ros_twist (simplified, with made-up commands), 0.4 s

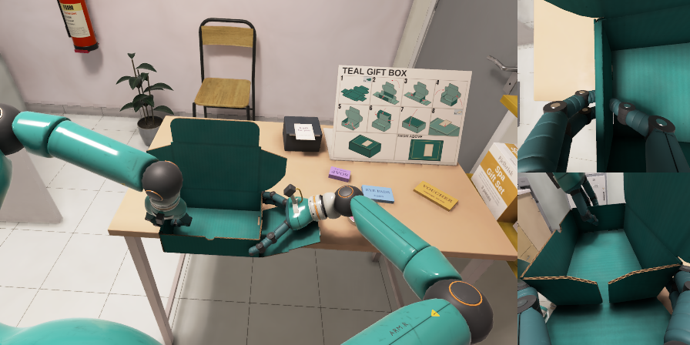R 524 -133 43, -12 90 -41, 99 12 -3, 126, tips 0 -89 136, 12 87 138, -12 87 138. L 479 76 43, 32 23 -92, 8 -97 -22, 3, tips 0 14 142, 12 -8 144, -12 -5 144. Base. Camera 6 -220 667, 74 12 -66, 19 -98 4

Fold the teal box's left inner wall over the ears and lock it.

right_twist: {linear: {x: 0.062, y: 0.008, z: 0.001}, angular: {x: 0.00, y: 0.00, z: 0.00}}
right_gripper: {position: 0.126}
right_thumb: {thumb_x: 0.000, thumb_y: 0.004, thumb_z: 0.003}
right_index: {index_x: 0.000, index_y: -0.003, index_z: 0.000}
right_middle: {middle_x: 0.000, middle_y: 0.000, middle_z: 0.000}
left_twist: {linear: {x: 0.062, y: 0.008, z: -0.002}, angular: {x: -0.01, y: 0.00, z: -0.01}}
left_gripper: {position: 0.000}
left_thumb: {thumb_x: 0.000, thumb_y: 0.000, thumb_z: 0.000}
left_index: {index_x: 0.000, index_y: 0.000, index_z: 0.000}
left_middle: {middle_x: 0.000, middle_y: 0.000, middle_z: 0.000}
cmd_vel: {linear: {x: 0.000, y: 0.000}, angular: {z: 0.000}}
